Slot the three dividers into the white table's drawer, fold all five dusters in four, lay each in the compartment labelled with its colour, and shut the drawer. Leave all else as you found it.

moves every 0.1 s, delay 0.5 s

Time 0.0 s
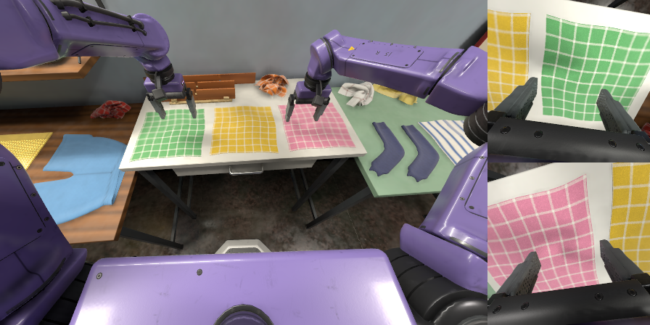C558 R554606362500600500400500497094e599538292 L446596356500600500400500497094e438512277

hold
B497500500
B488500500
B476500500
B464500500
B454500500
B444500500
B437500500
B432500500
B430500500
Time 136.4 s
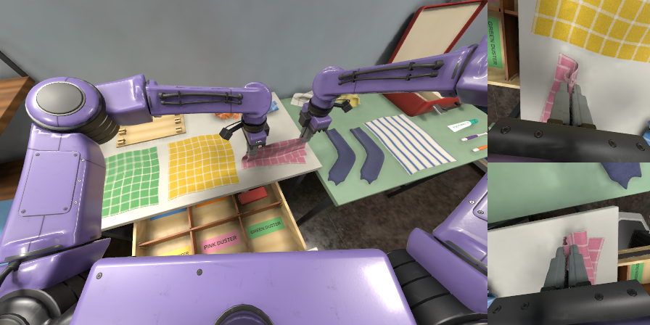C558 R558620350500600500528500404009e591524286 L508620335500600500471500596007e431549304

R495512516 L495512516
R495511516 L495510516
R495510515 L495510515
R495510515 L495510515
R495509514 L496510514
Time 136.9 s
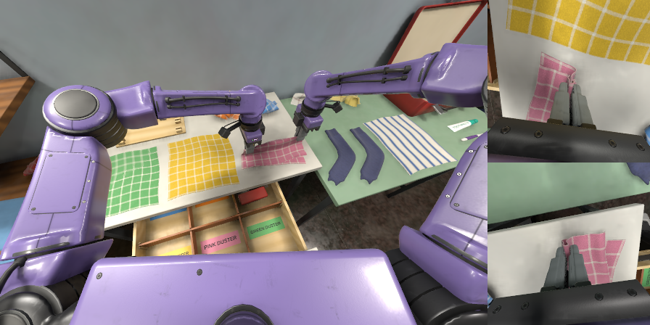C558 R556625356500600500529500404009e588528291 L506625341500600500471500596007e432553305

R496507511 L497507511
L498504506
hold
hold
hold
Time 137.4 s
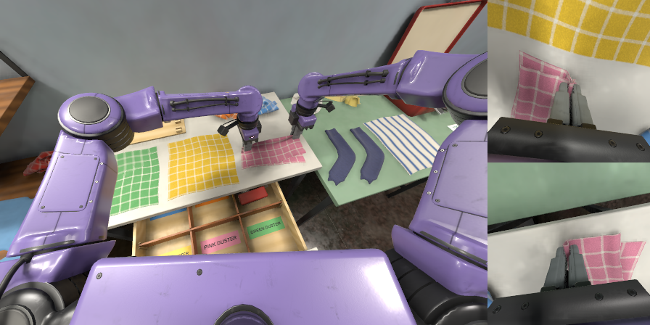C558 R554630362500600500528500404009e585533296 L504630347500600500471500596007e433557306

R501493494e507495494 L501495495
R502486487500501500500 L501489489500501500500
R503480481 L502483483
R503478478500502500500 L502481480500502500500e493488497
R503478478 L502481479e494488497
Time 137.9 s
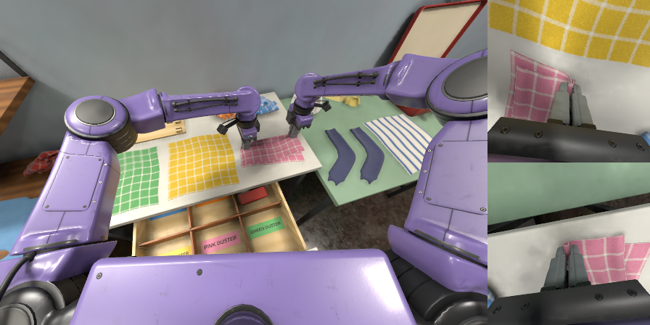C558 R553632365500600500528500404009e583535298 L503631349500600500471500596007e433558307

R502478479500502500500 L502481480500502500500e494489497
R502479479 L502482481
R502478479 L502481481500502500500
R503478478499502500500 L502481480
R503478479 L502481480
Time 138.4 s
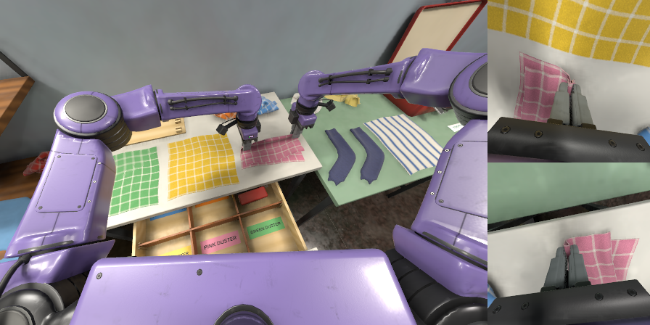C558 R554626359500600500527500404009e587529293 L504627345500600500473500596007e431554306

R503478479499502500500 L502481480499502500500
R502479479500502500500 L502482481
R503484478500504500500 L502487485499504500500
R503490477500506500500 L501492490500506500500
R503495476499507500500 L500496495500508500500
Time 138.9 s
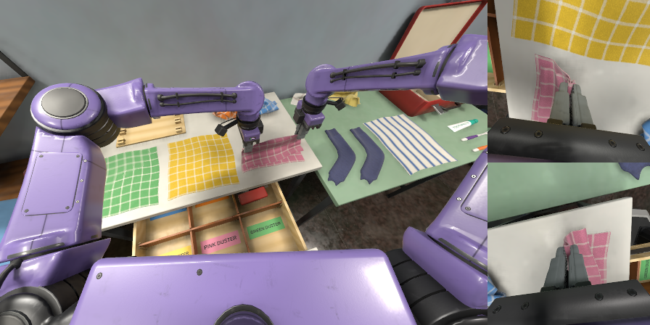C558 R555618352500600501526501403009e590524286 L504620338500600501475500597007e429550304

R503497476499508500500 L500498497500508500500e498504501
R503497476499508500500 L500498498500508500500
R503498478500508500500 L500499498500508500500
R502502484500506500500 L499500499500506500500
R501508493 L499502502
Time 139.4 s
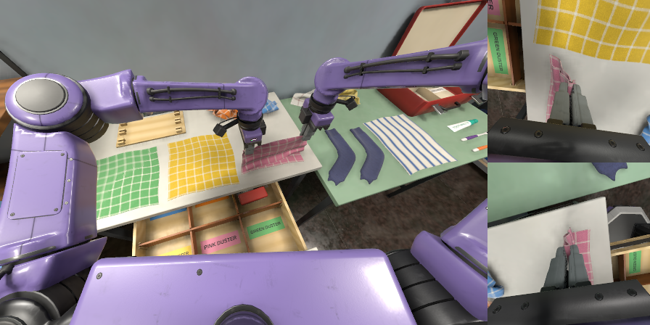C558 R556611343500600501520501402009e593517277 L505614331500600500479500598007e427546302

R500514503 L499507507
R499517512 L499511512
R499518516 L499515515
R498517518 L498516516
R498517518 L498516516
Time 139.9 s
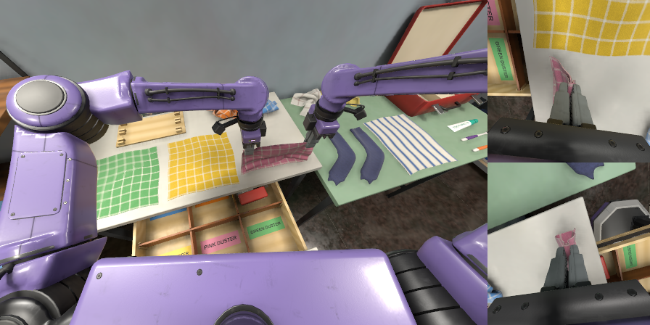C558 R557610335500600501511501401009e594514271 L505613331500600500489500599007e427547303

R498517518500500500500 L498516516e504514505
R498517518 L498516516e504515505
R498517518 L498516517
R498517518 L498516517
R498517518 L498515517
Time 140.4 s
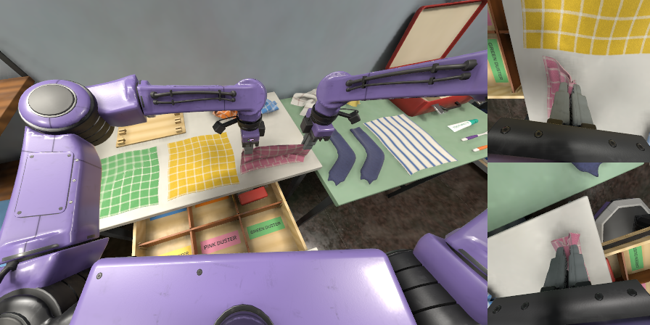C558 R557616338500600500510500400009e592517276 L505617334500600500490500599007e428549304

R498517518 L498516516
R498517518 L498515517
R498517518e496516517 L498516517
R498516517e496516516 L499515516
R499512513 L499511512
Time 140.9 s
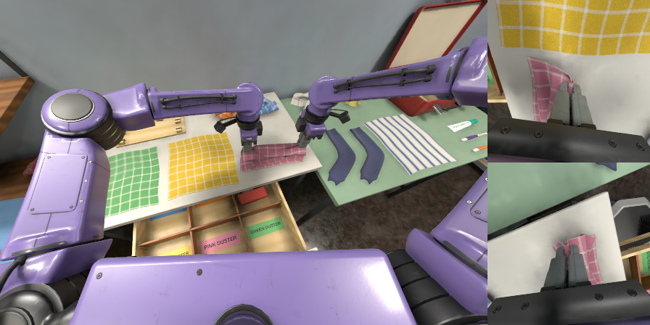C558 R556623346500600500510500400009e589522285 L504624341500600500490500599007e430556306

hold
hold
hold
hold
hold
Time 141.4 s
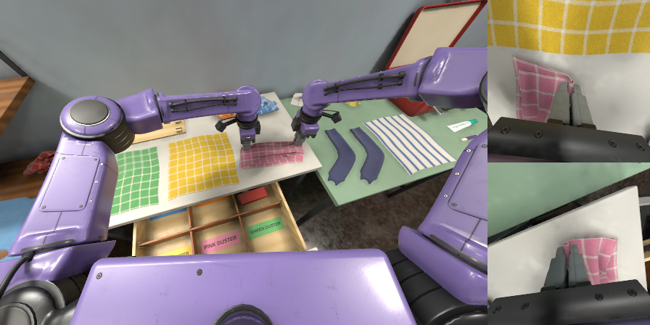C558 R555630353500600500510500400009e587528292 L503630348500600500490500599007e432560307

R501492498500498500500 L501493495500499500500
R501484495500497500500 L501485490500497500500e496490498
R501476493500496500500 L502477485500496500500e495486497
R501473492500495500500 L503474482500495500500e494484496
R501472492500495500500 L503473483500495500500e496482496
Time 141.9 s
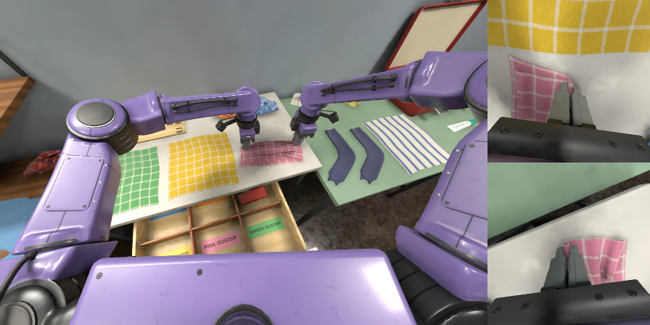C558 R555631354500600500510500400009e587529293 L503631349500600500490500599007e432560307

R502472493500495500500 L503474483500495500500e496481495
R502473493500495499500 L503474483500495500500e497481495
R502473493500495499500 L503474483499494500500e499482495
R502472492500495500500 L503473482499494500500e498482494
R501474494499495500500 L503475484499495500500
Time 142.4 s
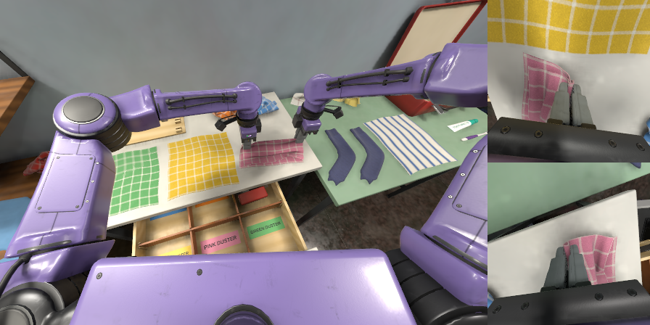C558 R555623352500600500515500401009e589525288 L504624344500600500485500599007e431555306

R500486500499496500500 L501487493500496501500
R498501508499497500500 L499501503
R496513514500498500500 L497512511500498500500
R495519518500498500500 L496518516
R495520519 L496519517500498500500
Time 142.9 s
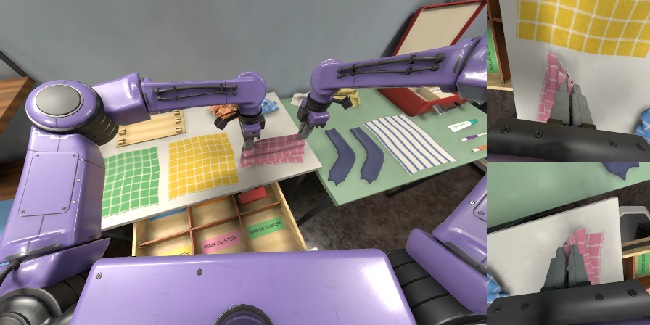C558 R556614350500600501521501402009e591521283 L505615338500600500479500598007e430549304

R496520518 L496519516
R496520518500499500500 L496518516
R496520518 L496519516500499500500e502517505
R495520518500498500500 L496519517e503517505
R495520518 L496519516500498500500
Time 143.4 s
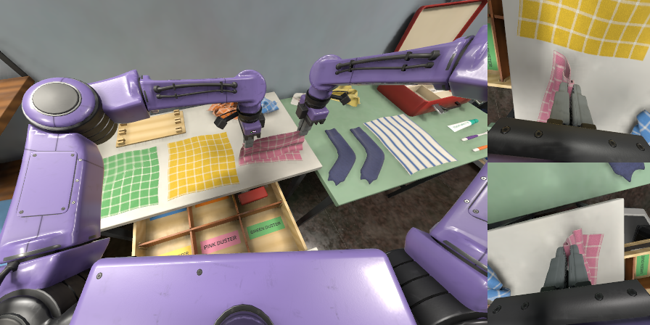C558 R555615354500600500525500403009e589524286 L505616341500600500475500597007e430549304

R495520518501498500500 L496519516
R496520517 L496519516500498500500
R496520517 L496518516
R496519517501499500500 L496517516
R496514513 L497513511
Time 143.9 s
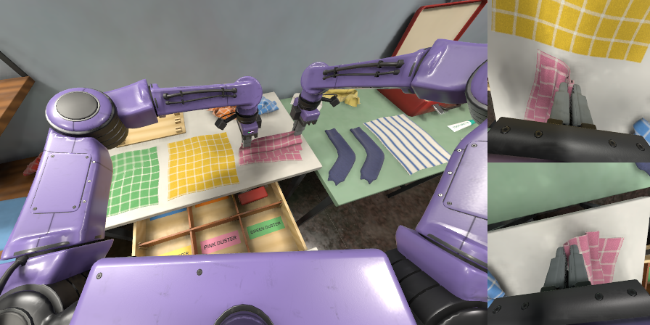C558 R553623361500600499527499404009e586530294 L503624347500600500474500596007e432555306

hold
L499503502
R500500500 L500501500501499500500
hold
hold
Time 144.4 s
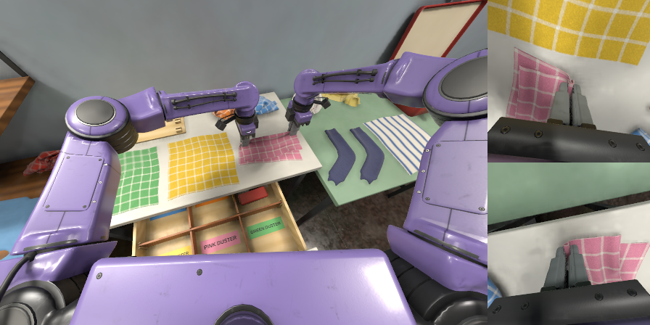C558 R552630367500600500528500404009e582535299 L502630353500600500472500596007e433559307

hold
R499500503500500500506 L499500503500500500507
R498500505500500500521 L498500506500500500522
R497500508 L497500508
R497500509500500500515 L497500509500500500515
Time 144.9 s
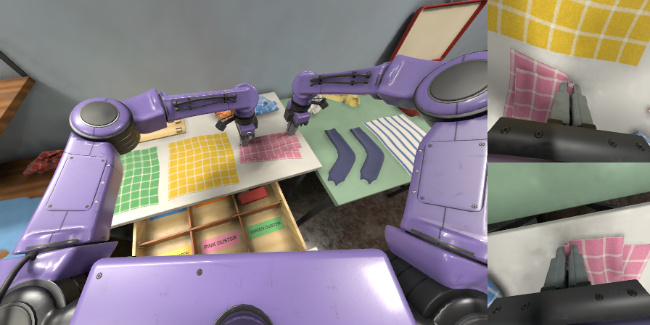C558 R551632368500600501528500404009e581537300 L502632354500600500471500596007e434560307

R497500509 L497500509
R498499509 L497499509
hold
R499500504
L500500501
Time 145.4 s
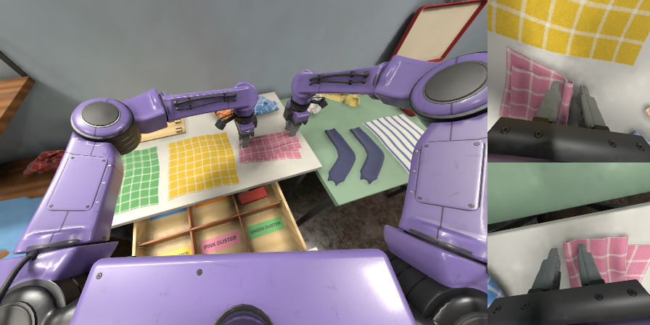C558 R551632370500600500528500404043e581538301 L501632355500600500471500596043e434560307

hold
hold
R500486500 L500487500e498496499
R501475498500500500495 L499475499500500500495e496491498
R506475489500503500500 L495468491
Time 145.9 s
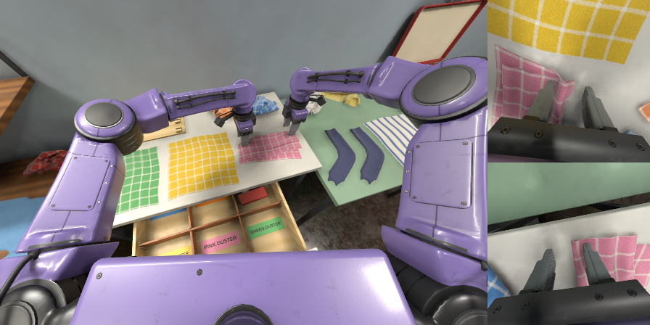C558 R550632372500600500528500404045e579540302 L500632358500600500471500596044e435561307

R512485476499507500492 L491470481500500500495
R517495467499510500500 L487475473
R520500463500512500495 L485477470499500500496
R520502461500512500500e524480476 L484478470
R520503462500511500500e522482477 L485480471
R514502472499508500500 L489485478
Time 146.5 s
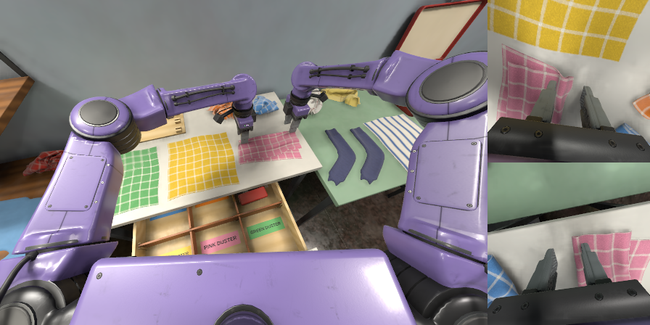C558 R551626371500600501527501404035e581535299 L500625357500600500471499596034e433557306

R508501484
L497497495
hold
L499500500500500500500
hold
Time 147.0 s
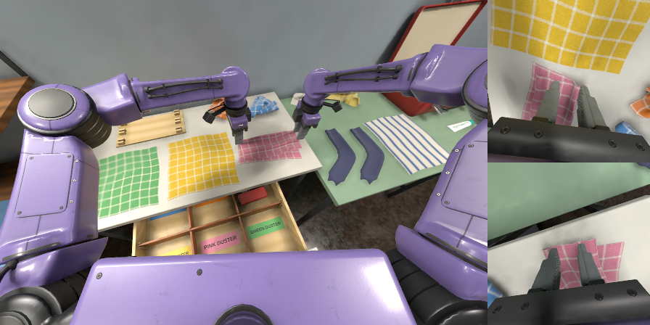C558 R558626359500600501514501401030e588529292 L495617347500600500471500596030e424550303

hold
R500508500
R500516501
R500518501
R500515501
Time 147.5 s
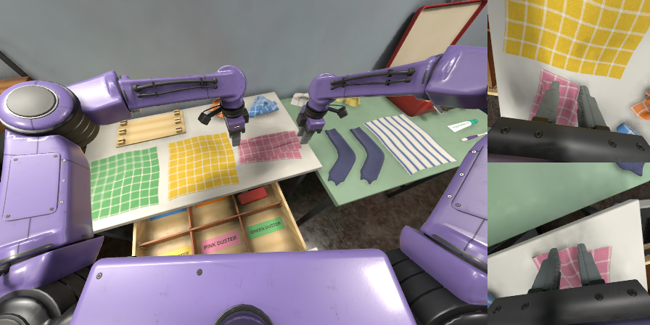C558 R560626355500600500510500400030e590527290 L493615344500600500471500596030e421548302

R500510500
R500508500501500500495
R500505501
R500503502500500500495
R500502503
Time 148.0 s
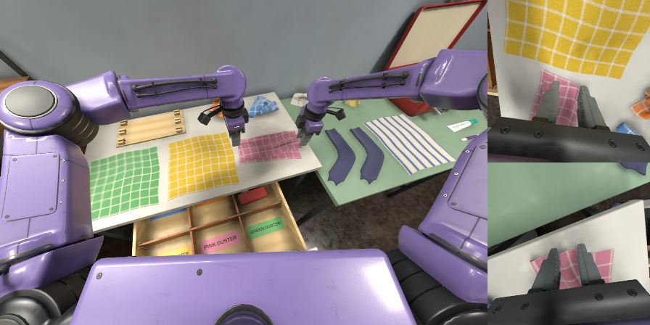C558 R560630355500600500510500400030e589529291 L493615344500600500471500596030e421548302

R500502504500500500494
R500502504500500500500
R500502504500500500496
R500502503
R500502503500500500497
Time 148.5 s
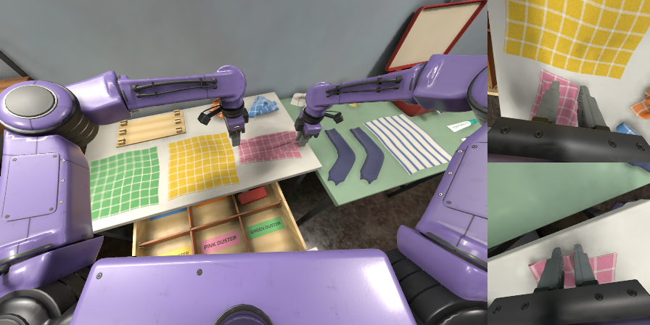C558 R560632355500600500510500400020e589530293 L493615344500600500471500596030e421548302

hold
R500502502500500500506
hold
R500502501500500500495
hold
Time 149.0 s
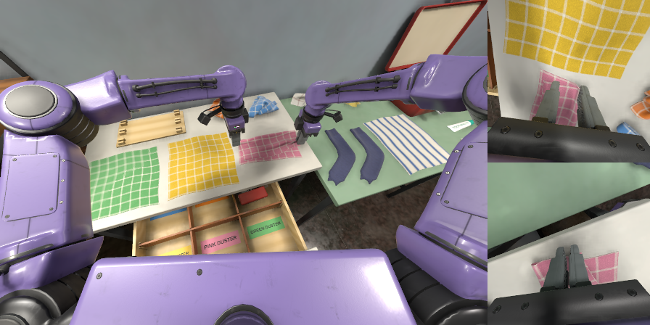C558 R560632357500600500510500400009e589531293 L493615344500600500471500596030e421548302

hold
hold
hold
hold
R500498498
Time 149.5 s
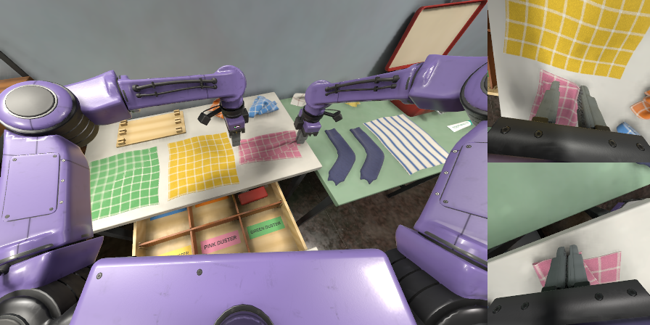C558 R559632357500600501510501400002e588531294 L493615344500600500471500596030e421548302

R500494496
R500491494
R499488493
R499487492
R499487493
R500491495
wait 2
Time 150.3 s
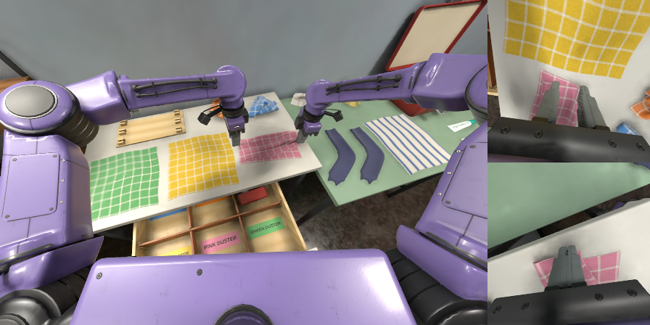C558 R559631356500600501510501400002e589529292 L493615344500600500471500596030e421548302

R500499499
hold
hold
hold
hold
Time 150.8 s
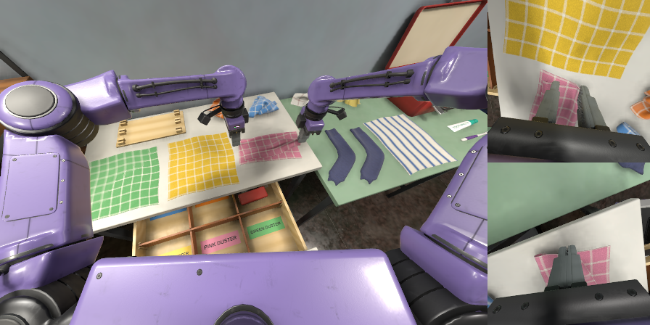C558 R559627354500600501510501400002e589527290 L493615344500600500471500596030e421548302

R499500495
R499500491
R498501486
R498501485
R498501484
R499500485
R499501484499500500500
R499501485
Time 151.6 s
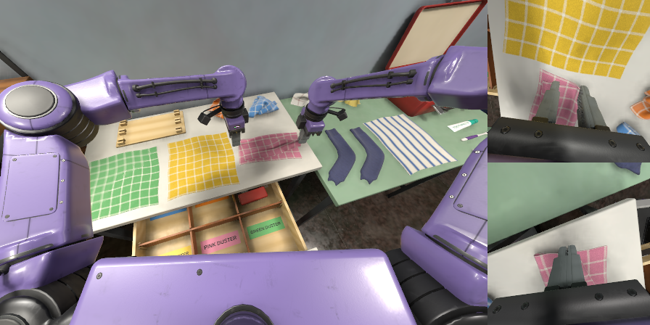C558 R559627352500600501510501400002e590526289 L493615344500600500471500596030e421548302

R499504489
R499507493
R499510497
R500511499
R500509500
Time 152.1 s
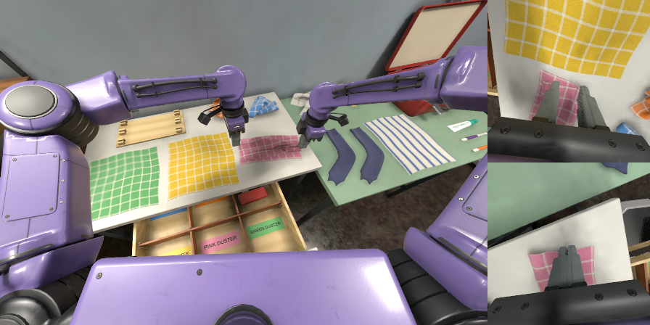C558 R558627346500600500510500400002e591524286 L493615344500600500471500596030e421548302

hold
hold
hold
hold
R500494503
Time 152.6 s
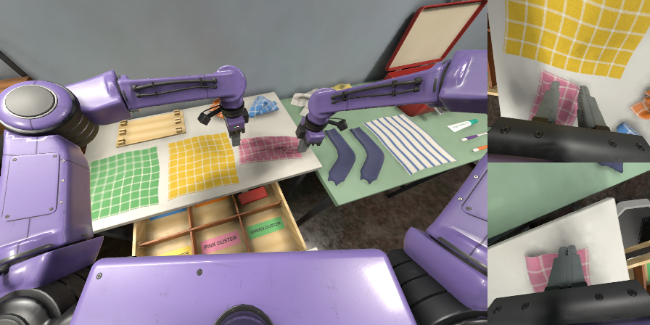C558 R558630344500600500510500400002e590524286 L493615344500600500471500596030e421548302

R500488507
R500482510
R500481513
R500488517
R500496522e498510510
R501504525
R500507527
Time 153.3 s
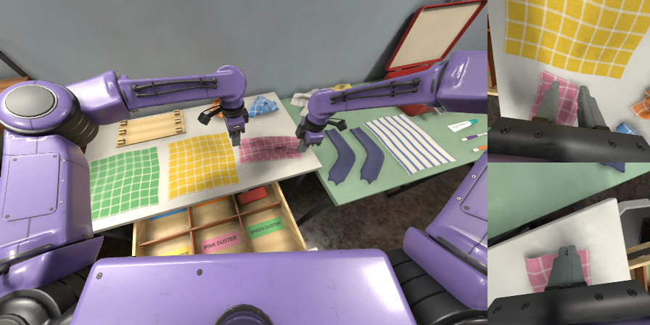C558 R558630345500600500510500400002e590524286 L493615344500600500471500596030e421548302

R500508528
R500508527501500500530
R500505520
R500503511
hold
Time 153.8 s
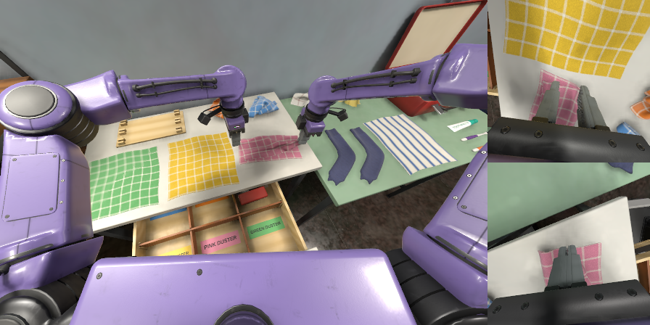C558 R558626353500600499510499400002e589527290 L493615344500600500471500596030e421548302

R500499500 L501501498500501500500
R499493497 L504506493500506500500
R499486495 L509512487500513500500e500509503
R499479493 L512517483500518500500e501514505
R498478489 L514519480500519500500
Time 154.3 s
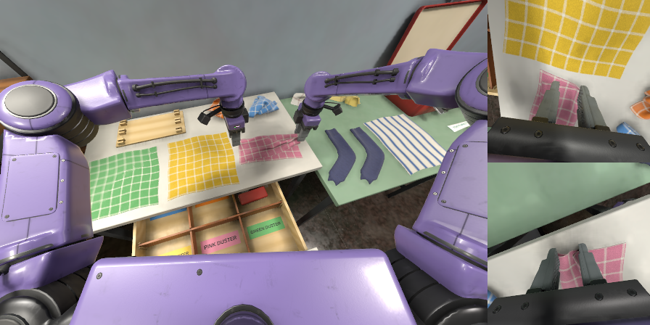C558 R558628361500600500510500400032e587531294 L493615344500600500471500596030e421548302

R494487477 L511517483500514500500
R490498464 L508515486
R487506453 L505513490
R486509450 L503512492
R489507461 L502508495
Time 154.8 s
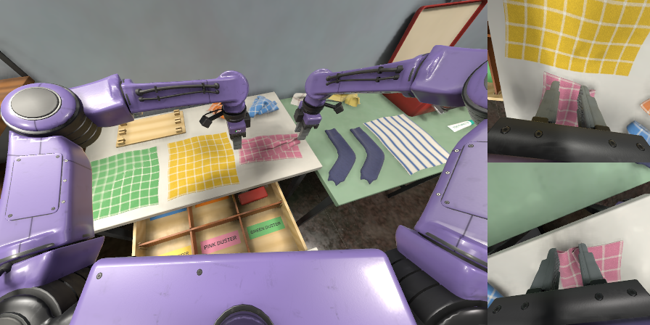C558 R558625360500600500510500400032e587529292 L495618341500600500481500598030e421550302

L501505497
hold
hold
L500500500
hold
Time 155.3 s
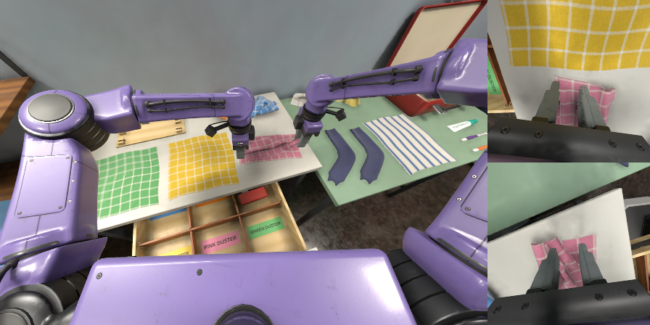C558 R554624345500600501510501400032e589521284 L498624336500600500493500600030e422554304

hold
hold
R500506501e501504503 L500505500
R500511501e500506506 L499511500
R500516502e499508509 L499516500
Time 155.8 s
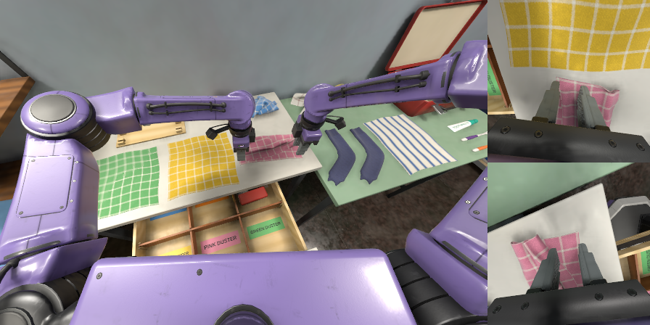C558 R553625341500600500510500400032e588520283 L498625335500600500493500600030e422554304

R499517502e498508509 L499517500
R500515501e498507508 L499515500
R500511500e498505506 L499512500
R500509500e498504505 L500509500
R500507500500500500494e498503504 L500508500500501500496
R500506501e499503504 L500505501
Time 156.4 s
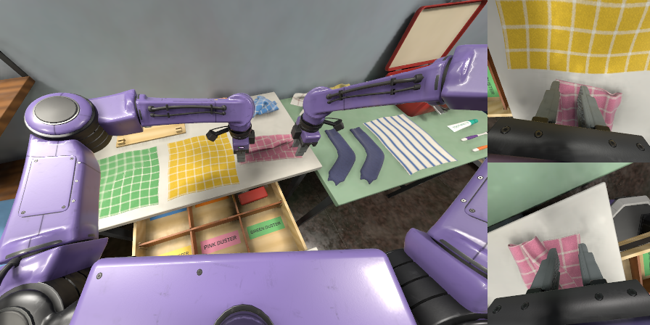C558 R553628342500600500510500400032e589521285 L498628335500600500493500600030e422555304

R499503503500500500488e499503503 L500503503500500500494
R499502504 L499502504
R499502505500500500494 L500502505500500500494
R500502506 L499502505
R500502506500500500495 L499502505500500500495
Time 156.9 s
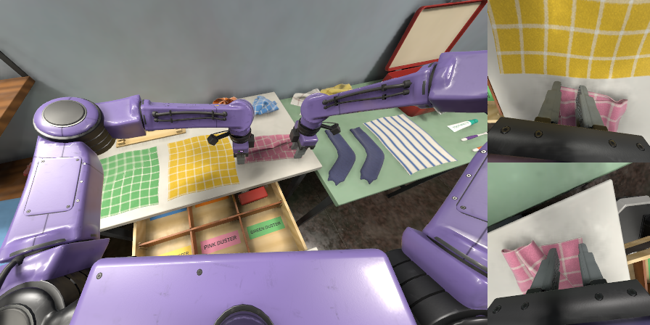C558 R553632342500600500510500400026e588524288 L498632335500600500494500600026e422558305

R500502506 L499502505
R500502505 L499502505
L500502505
hold
L500502502
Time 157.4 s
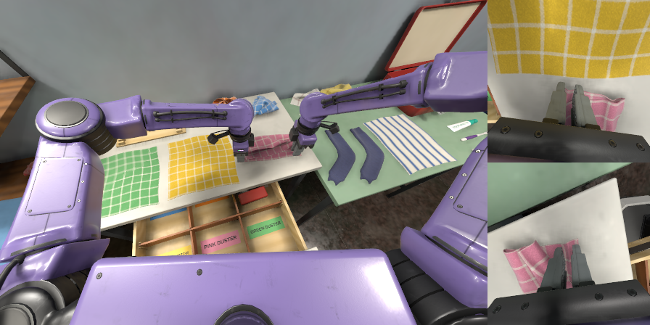C558 R553632344500600500510500400009e588524289 L498632337500600500494500600008e423558305

R500502501500500500495 L500502501500500500495
hold
hold
hold
hold
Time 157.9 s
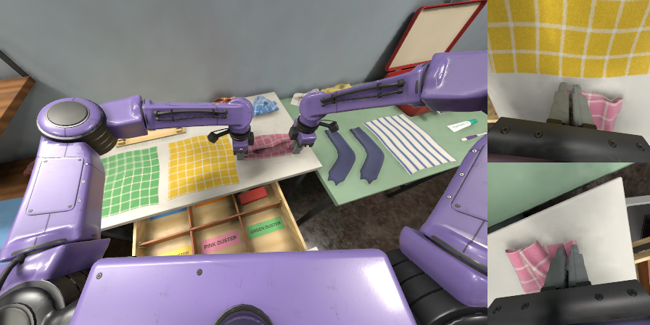C558 R553632345500600500510500400009e587525289 L498632338500600500494500600008e423559305

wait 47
R500491503 L500491503
R500479505 L500479505e501492499
R501469507 L501469506e501488498
R501463506 L501463506
R501463505 L501463505
R501462506 L502462506
R501463507 L502463506
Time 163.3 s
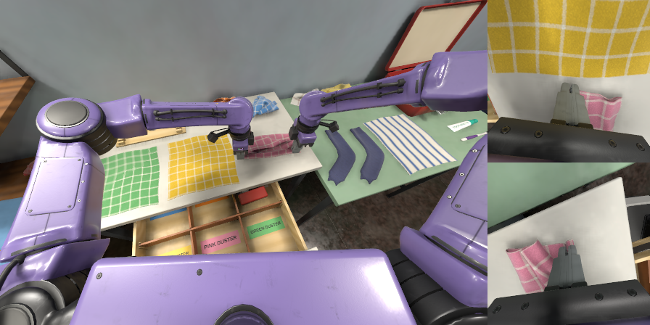C558 R553630345500600500510500400003e587524288 L498630338500600500494500600002e423557305

R501463508 L501463507e504484496
R499464513500498500500 L500464511500498500500e506486497
R497465520500497500500 L498465515500496500500e508488498
R496465526500496500500 L497465519500495500500e510487498
R495466529500495500500 L497466521499494500500e512488498
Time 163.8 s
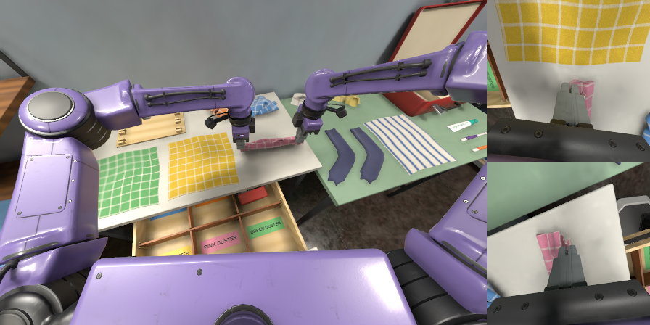C558 R553616348500600500510500400003e588520284 L498616341500600500494500600002e424551303

R495466529500495500500 L497465522500494500500e513488498
R495466529500495500500 L497466522500494500500
R495466529500495500500 L496465522500494500500
R494466530500495500500 L497466521500494500500
R495466530500495500500 L496466522500494500500
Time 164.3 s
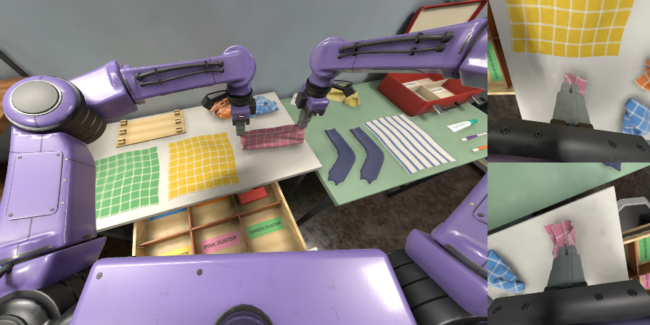C558 R552603355500600500513500401003e586519284 L498603346500600500489500599002e426546302

R494466530500495500500 L497466522500494500500
R495466529500495500500 L496466522500494500500
R495466529500495500500 L497465521501494500500
R495465530500495500500 L497465521501494500500
R495467529501495500500 L497467520501494500500
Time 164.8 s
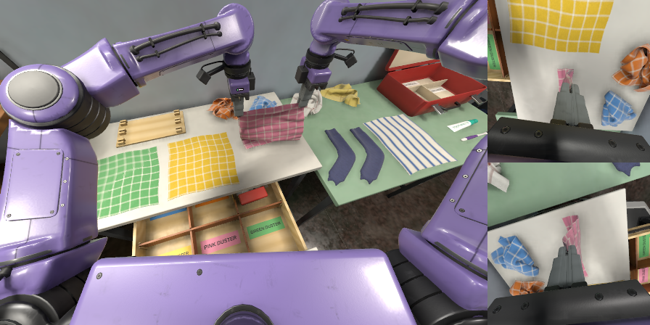C558 R550589367500600500520500402003e580522289 L497589355500600500481500598002e433541301

R496476521501496500500 L497476515
hold
L499495503
hold
hold
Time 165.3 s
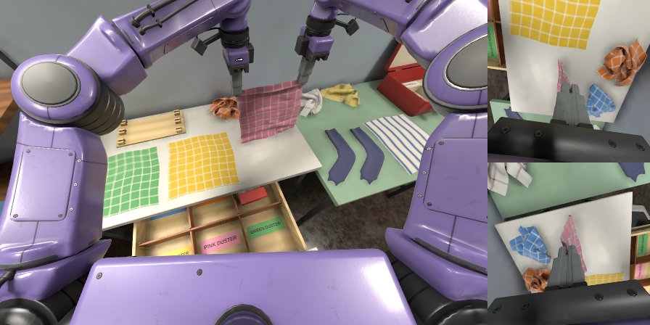C558 R549577377500600500526500403003e572527296 L496577362500600500474500597002e440538300

hold
hold
hold
hold
hold
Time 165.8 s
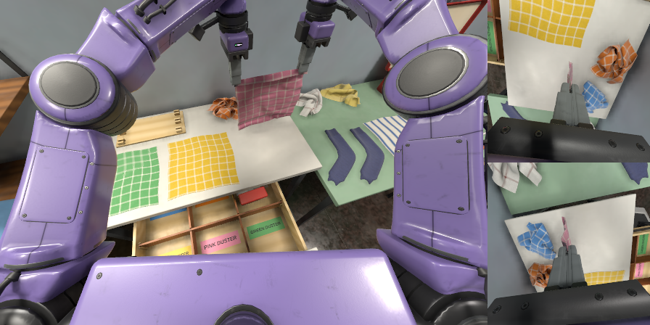C558 R548572381500600500528500404003e566533301 L495572365500600500471500596002e447538300

hold
hold
hold
hold
hold
